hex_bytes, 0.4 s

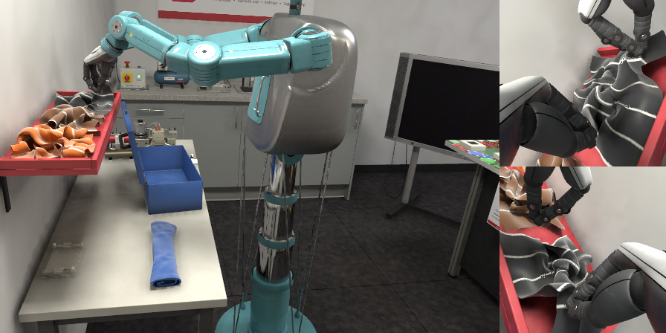R -482 307 1490, -4 100 -4, -73 -5 -68, 0, tips 14 40 124, 21 45 124, 3 48 126. L -457 308 1352, -5 100 1, 95 5 -30, 0, tips 14 -45 124, 20 -52 126, 4 -49 125. Base. Camera 768, 2 37 93, 100 -6 0

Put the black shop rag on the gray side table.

7FD80086F800800800FF4800800800800800800800800800800800800800800800FFF8027E17F17FF8157FE80880D7F3800800800
